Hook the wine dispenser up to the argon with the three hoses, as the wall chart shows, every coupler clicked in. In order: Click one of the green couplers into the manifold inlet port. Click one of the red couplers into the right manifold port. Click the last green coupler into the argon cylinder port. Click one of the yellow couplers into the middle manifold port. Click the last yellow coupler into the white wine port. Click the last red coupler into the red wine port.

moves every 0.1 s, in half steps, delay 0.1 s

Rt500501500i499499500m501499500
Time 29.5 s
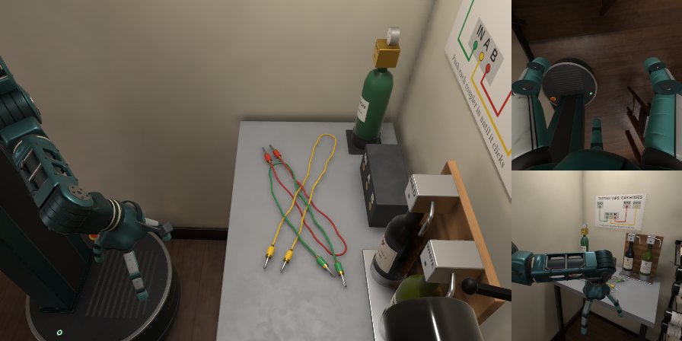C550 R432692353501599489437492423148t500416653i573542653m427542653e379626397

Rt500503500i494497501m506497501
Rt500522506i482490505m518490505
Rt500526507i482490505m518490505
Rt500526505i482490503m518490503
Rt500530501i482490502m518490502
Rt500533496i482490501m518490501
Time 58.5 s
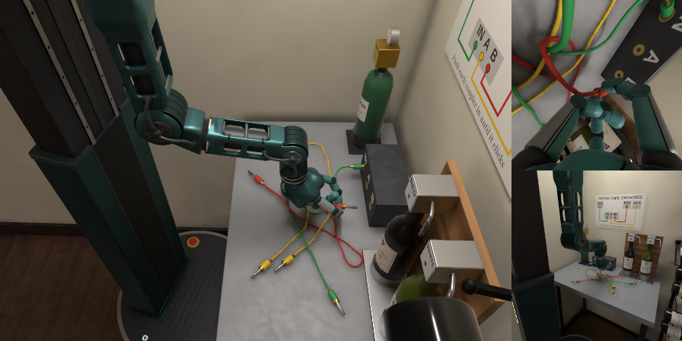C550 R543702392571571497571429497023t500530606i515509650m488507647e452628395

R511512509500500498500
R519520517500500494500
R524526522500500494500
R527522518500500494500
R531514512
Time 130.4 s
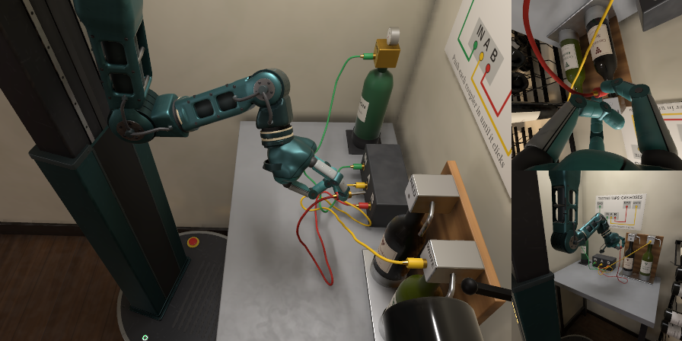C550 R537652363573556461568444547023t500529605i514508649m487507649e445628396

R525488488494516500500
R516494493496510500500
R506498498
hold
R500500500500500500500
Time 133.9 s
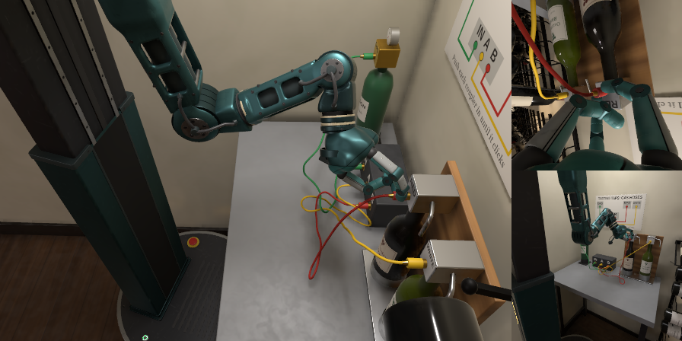C550 R558644356568552448573444539023t500529605i514508649m488507648e470626395

R496500500
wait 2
Rt500500501i503501499m497502499
Ri507504498m493504498
R496500500t500500502
Rt500500502i507504498m493504498
Ri507504503m491505503
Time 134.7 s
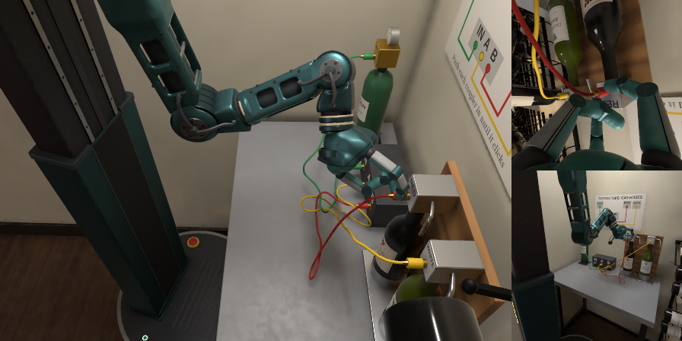C550 R557644356567552448573444539033t500529606i520512647m481511646e469626395

Ri503502504m495503504
Ri500500503m500500503
Ri499500503m501499503
Rm500500503
hold
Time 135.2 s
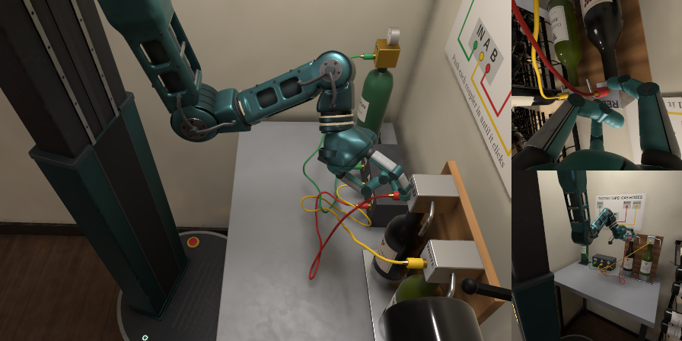C550 R557644356567552448573444539039t500529606i524514652m476514651e469626395

Rm500500501
hold
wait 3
R502500500
hold
hold
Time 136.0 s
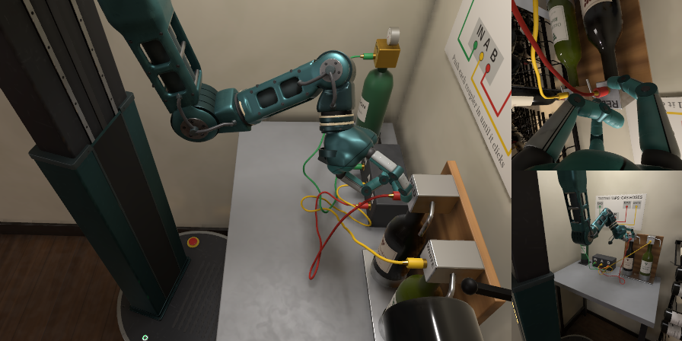C550 R558644356567552448573444539039t500529606i524514652m476514652e470626395

hold
R492494505500498500500
R485486511500496500500
R469476522498494498500
R452468529498490498500
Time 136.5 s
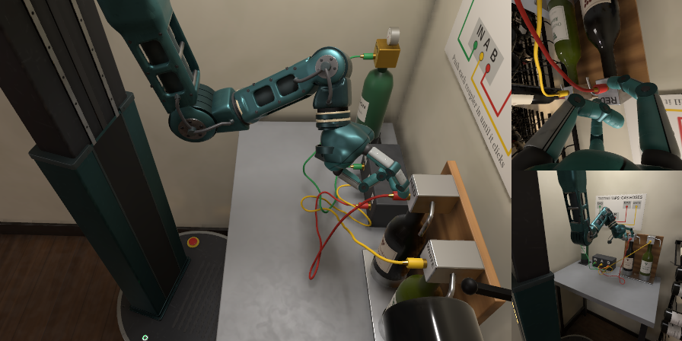C550 R555641359569552449572444541040t500529606i524514652m476514652e467627395

R432464529496486496500
R417466524496484496500
R409470516496486496500
R412474510498488498500
R424480507498490500500
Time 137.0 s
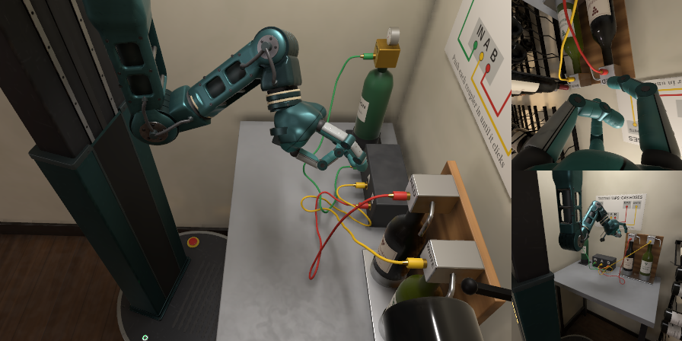C550 R534632365576548457565443551040t500529606i524514652m476514652e445628395

R440484506498492500500
R462490505
R478494504500498500500
R490498501
hold
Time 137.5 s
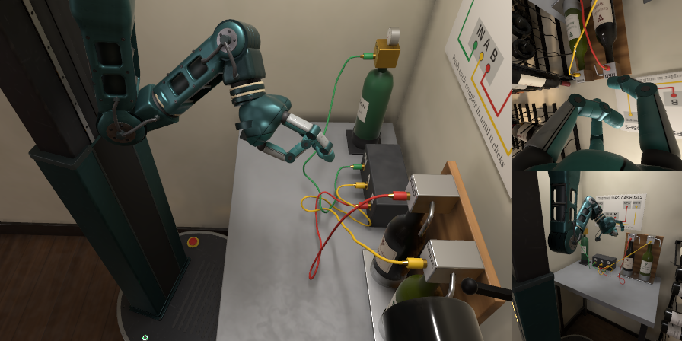C550 R524630367578548460563444554039t500529606i524514652m476514652e434627394

hold
hold
hold
hold
hold
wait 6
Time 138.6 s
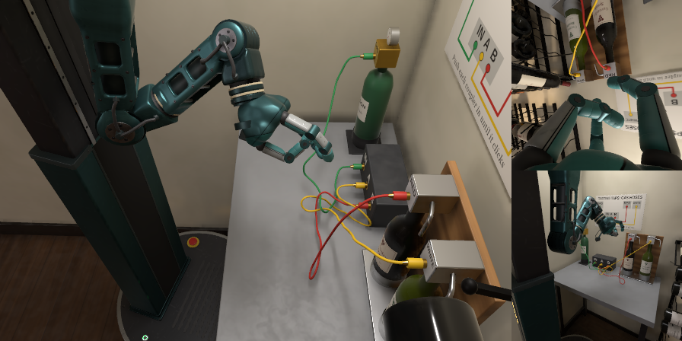C550 R524630366578548460563444554040t500529606i524514652m476514652e434627394

hold
hold
hold
hold
hold
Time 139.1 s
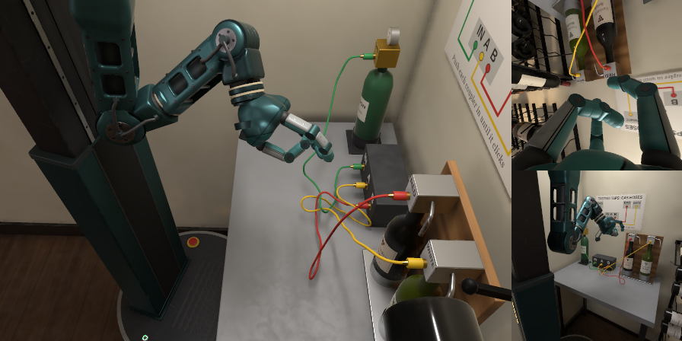C550 R524630366578548460563444554039t500529606i524514652m476514652e434627394

done
